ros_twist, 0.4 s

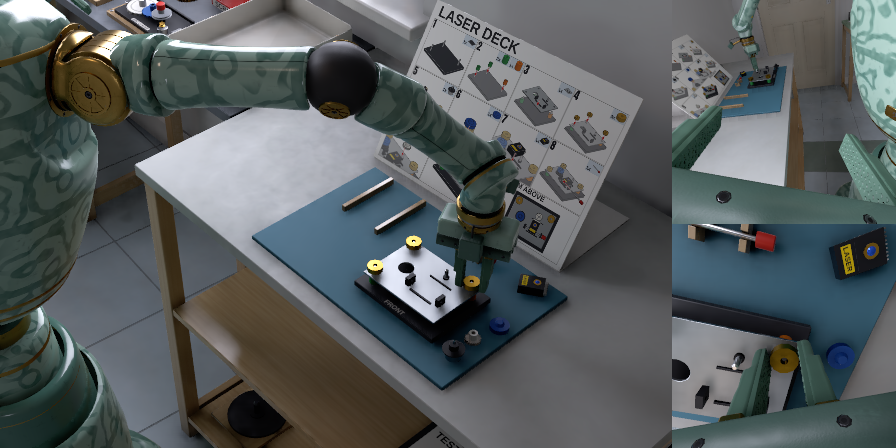R 227 -720 57, 0 1 -100, -6 -100 0, 26. L 392 42 256, -40 -89 -22, -80 45 -39, 110. Base. Camera -965 -903 1195, 72 24 -65, 32 -95 0

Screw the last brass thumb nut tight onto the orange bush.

right_twist: {linear: {x: 0.000, y: -0.001, z: -0.001}, angular: {x: 0.01, y: 0.00, z: 1.41}}
right_gripper: {position: 0.039}
left_twist: {linear: {x: 0.000, y: 0.000, z: 0.000}, angular: {x: 0.00, y: 0.00, z: 0.00}}
left_gripper: {position: 0.110}
cmd_vel: {linear: {x: 0.000, y: 0.000}, angular: {z: 0.000}}
